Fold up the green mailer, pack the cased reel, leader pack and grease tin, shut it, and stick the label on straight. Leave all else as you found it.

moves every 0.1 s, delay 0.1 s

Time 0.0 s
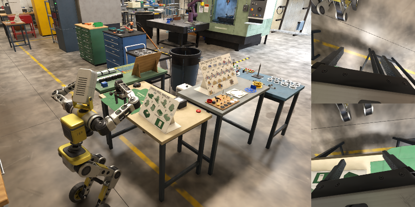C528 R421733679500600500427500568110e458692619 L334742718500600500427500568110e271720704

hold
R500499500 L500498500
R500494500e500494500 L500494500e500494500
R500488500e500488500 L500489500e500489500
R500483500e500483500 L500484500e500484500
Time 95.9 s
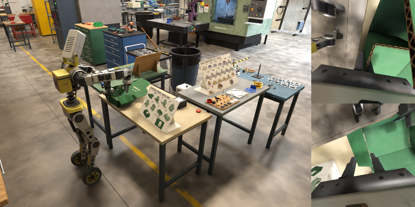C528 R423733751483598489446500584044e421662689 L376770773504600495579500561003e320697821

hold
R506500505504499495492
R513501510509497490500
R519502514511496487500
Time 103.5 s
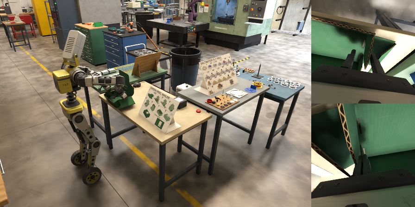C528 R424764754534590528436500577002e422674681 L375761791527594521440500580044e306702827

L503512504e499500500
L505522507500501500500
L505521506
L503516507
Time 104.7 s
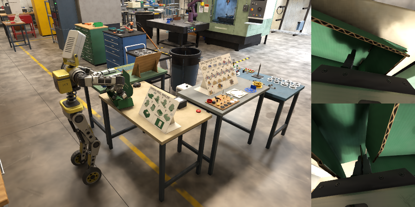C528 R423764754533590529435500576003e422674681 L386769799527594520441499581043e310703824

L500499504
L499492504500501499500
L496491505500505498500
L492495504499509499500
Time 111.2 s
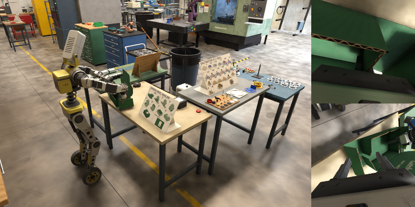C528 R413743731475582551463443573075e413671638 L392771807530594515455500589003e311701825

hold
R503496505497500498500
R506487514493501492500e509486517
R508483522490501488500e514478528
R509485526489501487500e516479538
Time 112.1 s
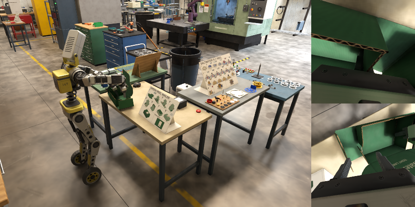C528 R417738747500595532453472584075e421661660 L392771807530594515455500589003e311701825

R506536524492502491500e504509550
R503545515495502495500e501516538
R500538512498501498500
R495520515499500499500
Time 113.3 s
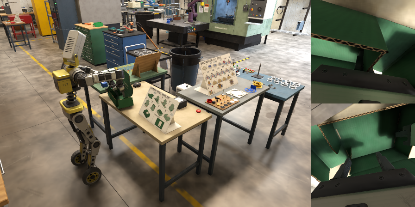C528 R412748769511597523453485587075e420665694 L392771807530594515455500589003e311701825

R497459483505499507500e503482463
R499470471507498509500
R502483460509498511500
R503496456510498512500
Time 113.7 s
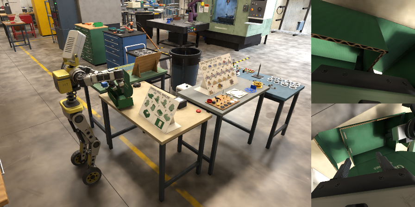C528 R411732759499595532454472584075e422658678 L392771807530594515455500589003e311701825

R503507456509498512500
R503515457509499511500
R503522460509499511500
R503529463509499511500
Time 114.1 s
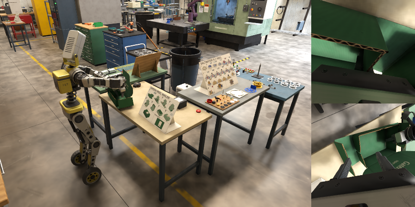C528 R412736741483588545459453578075e418665650 L392771807530594515455500589003e311701825

R503525473507500508500
R502513487504500504500
hold
hold
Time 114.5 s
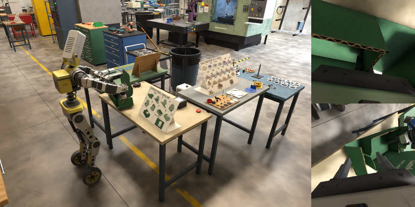C528 R413743731474581552464442573075e412672638 L392771807530594515455500589003e311701825

R500501501499500500500
hold
hold
R500486510495500495500e507488511 Le500502499
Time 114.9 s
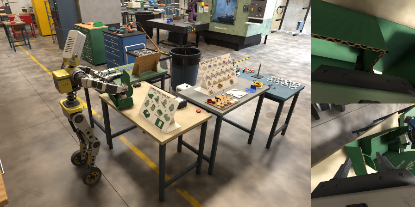C528 R413744732475582551464443573075e413672638 L392771807530594515455500589003e311701825

R498475520490500491500
R497477528487501489500
R496489530487501489500
R496501532487501489500
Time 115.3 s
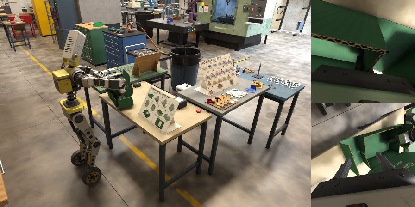C528 R411736740486591539458459580075e417666647 L392771807530594515455500589003e311701825

R495512532487501490500
R495526527489501492500
R497538521491501494500e504507550
R499545513493501496500
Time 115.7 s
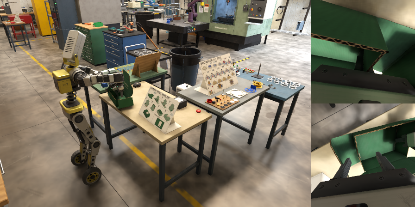C528 R409743752499597523454479586075e422662671 L392771807530594515455500589003e311701825

R499544509495501497500
R497528511
R494511515
R492502519500500500500
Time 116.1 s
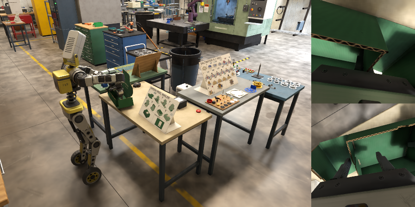C528 R408757757503598517454486588075e422669685 L392771807530594515455500589003e311701825

R491498518
R494481512501500501500e499488505
R496462505503500502500e501478491
R498452500504500502500e502476481
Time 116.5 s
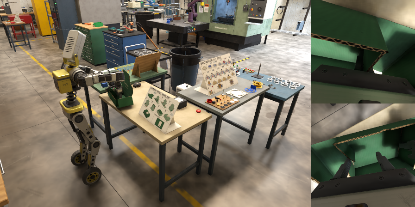C528 R404752763502598518455485588075e421668691 L392771807530594515455500589003e311701825

R499454495505499503500e501479476
R503461485507499505500
R507473472509499507500
R511487463511499509500
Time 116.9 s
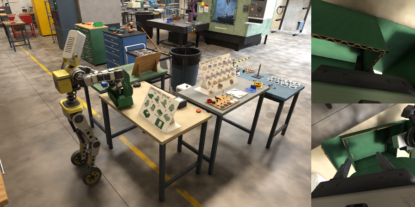C528 R405734759497596527455475586075e422659680 L392771807530594515455500589003e311701825

R513499460512499509500
R512511460511499510500
R511520462511499510500
R510526465510499510500
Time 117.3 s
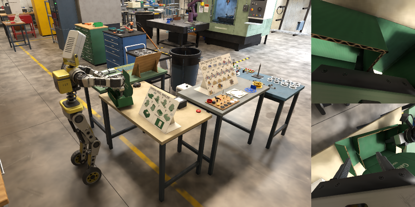C528 R410734742483589542459455579075e419665652 L392771807530594515455500589003e311701825

R509528470509500508500
R506519482505500505500
R503508494
hold
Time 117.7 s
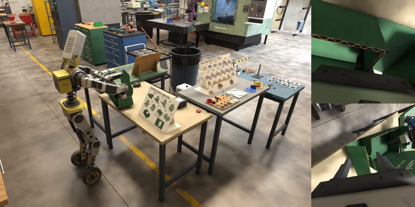C528 R413743731474582552464442573075e412672638 L392771807530594515455500589003e311701825

hold
R500500500
hold
R500501500501500500535
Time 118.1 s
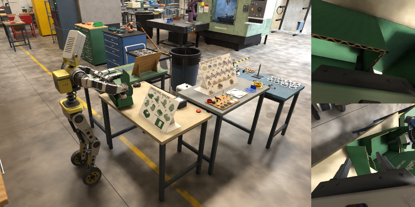C528 R413743731474582551464443574075e413672638 L392771807530594515455500589003e311701825

R501507499506500503500
R502513498512500506500
R501519500514500507500
R498523507513500506500
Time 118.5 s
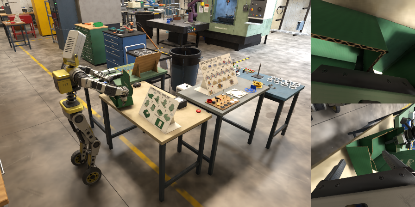C528 R413747731470574560467433566110e411675636 L392771807530594515455500589003e311701825

R492529518e509515518
R488529526503500501500
R490511523
R493493515499500500500
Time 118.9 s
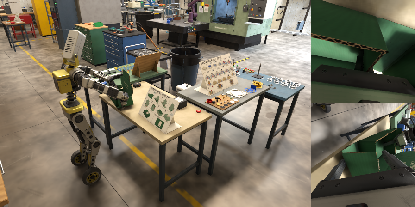C528 R409758739466567567470425560110e414681642 L392771807530594515455500589003e311701825

R494484513498500499500
R493485516496500498500
R493491517495500497500
R493496517494500497500
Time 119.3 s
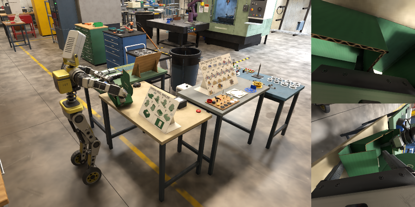C528 R406752745468570564469429563110e416679646 L392771807530594515455500589003e311701825

R493501517494500497500
R493503516494500497500e510485529
R496503510
R499501504
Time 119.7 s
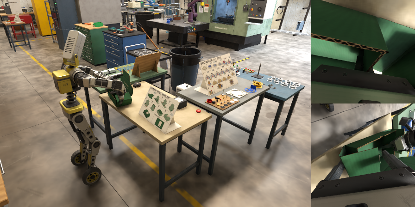C528 R403752751472577558465436568110e420673657 L392771807530594515455500589003e311701825

hold
hold
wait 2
R500501502
hold
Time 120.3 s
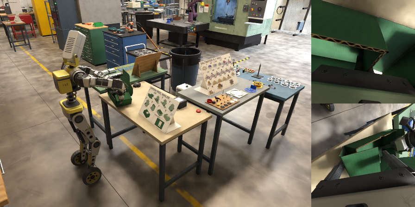C528 R403752751472577558466436568110e421672659 L392771807530594515455500589003e311701825

hold
hold
R500502501498500500460
R500502501496500499460e501498506
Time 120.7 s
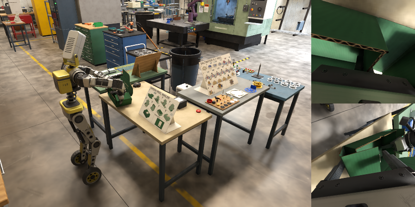C528 R403753752472577558466436568110e421672659 L392771807530594515455500589003e311701825

R500502502496500498462e502497506
R498499506497500498500e502499508 Le502505498
R497500507494499498500e503499514
R496500509490499497500e504497521
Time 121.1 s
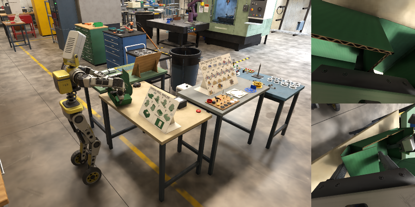C528 R404755750475583550464444574086e421670662 L392771808531594513456502590004e310702826

R496502509488499496500
R497503507487499497500 L500505498503499500500
R497504505486500497500
R498506503484500496500
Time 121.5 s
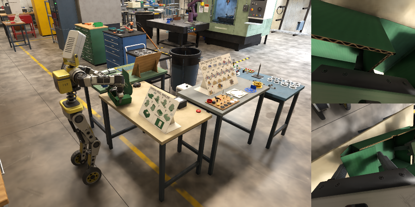C528 R403756752480592534460461583082e423667673 L392771808531594513455502589004e310701826

R499511501482499496500
R500516499480498497500
R501518498479498498500
R501519497479499498500
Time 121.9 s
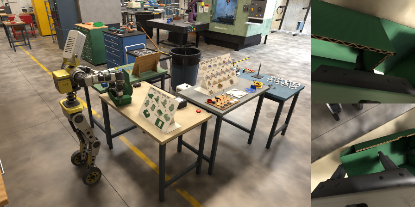C528 R403759753485598513457482588087e422666686 L392771808530594515455500589004e311701825

R504525491485499502500
R506531486491499506500
R506525486
R504516490497501502500
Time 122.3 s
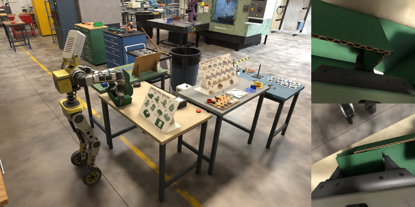C528 R403766751483598493454498589089e420671695 L392771808530594515454500589004e311701825

hold
R502509494 L499506500
hold
hold
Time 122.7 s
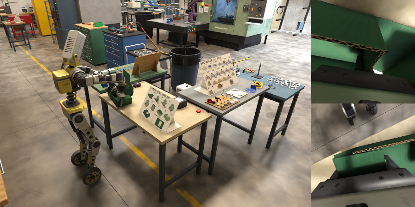C528 R404767750482598492454499589088e420672695 L392771807530594515454500589003e311701825

R502507495498501501522
R501505495
R499499500e499496504
R499494503500501501500e500494500
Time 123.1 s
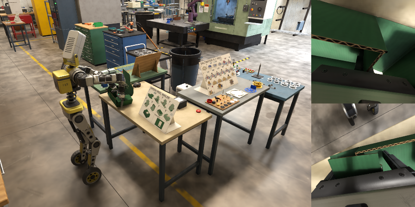C528 R405769748482598491455500589110e420673695 L392771807530594515455500589003e311701825

R499489505507502501500e503492489
R499485505513502502500e506493475
R499482506516502502500
R498484506517503503500
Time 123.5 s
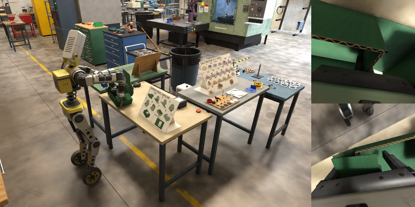C528 R404764750480598501457491590110e421670690 L392771807530594515455500589003e311701825

R499484505517503503500
R499485504517502503500
R499487503517501503500
R499488502517501504500
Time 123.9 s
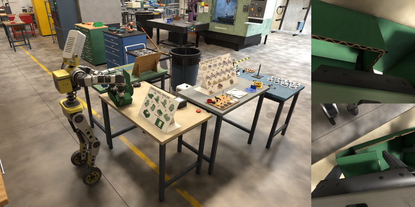C528 R403757752476594526461467586110e423669676 L392771807530594515455500589003e311701825

R499489501517501504500
R499490500516501505500
R500491499516501505500
R501492499517501505500
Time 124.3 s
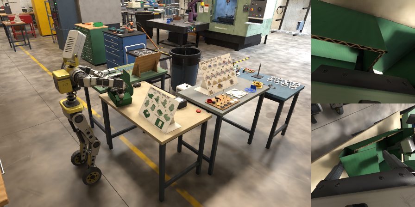C528 R403752752471583548465444575110e421673662 L392771807530594515455500589003e311701825

R500493498517501505500
R501493498515500505500
R501496499510500503500
hold
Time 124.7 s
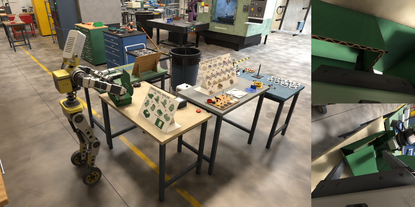C528 R403749751466567566471426560110e417681650 L392771807530594515455500589003e311701825

R500500501
hold
hold
R501501500500500500460
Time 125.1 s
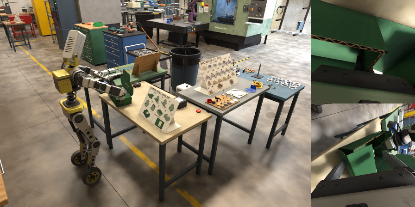C528 R403749751466564569471423557110e417682649 L392771807530594515455500589003e311701825

R502501500500499500460
R503501499500499500471
R503502499499499500500
R501504501494500498500
